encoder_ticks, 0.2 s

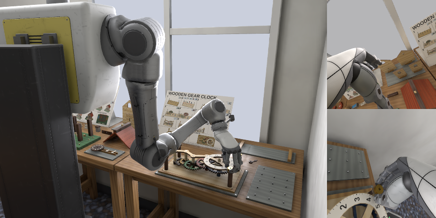R joints 9 -6 26 99 -46 -116 102, 356 -470 97, 0 0 -100, -76 -64 0, 25, tips 15 31 134, 26 74 135, 7 71 136, -11 46 60. L joints 80 66 -89 123 47 -65 88, 649 203 369, 0 0 -100, -100 0 0, 104, tips 9 10 133, 25 -112 135, 7 -113 135, -11 -113 131. Torso joints 911. Base. Camera -565 -525 607, 90 32 -29, 33 -94 -2
2148,1981,2349,3171,1524,733,3207,25,15,31,134,26,74,135,7,71,136,-11,46,60,2955,2802,1041,3444,2579,1305,3045,104,9,10,133,25,-112,135,7,-113,135,-11,-113,131,911,0,0,2048

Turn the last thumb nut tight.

2145,1981,2345,3174,1524,736,3201,27,15,29,134,26,74,135,7,73,136,-11,44,65,2955,2802,1041,3444,2579,1305,3045,104,9,10,133,25,-112,135,6,-113,135,-11,-113,131,911,0,0,2048
